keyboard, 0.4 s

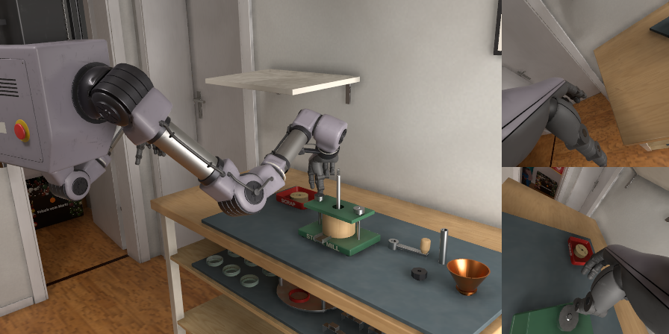R 170 513 1381, 0 100 0, -8 0 100, 47, tips 13 18 124, 23 79 125, 5 79 125, -11 40 66, -27 38 59. L -385 490 1717, 0 100 0, -57 0 -82, 96, tips 15 12 123, 26 -105 124, 5 -106 125, -16 -106 122, -40 -102 103. Base. Camera 641, -2 30 95, 100 5 0

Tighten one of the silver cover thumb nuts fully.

R> d8 r1 s6 z10 thumb 2 -3 0
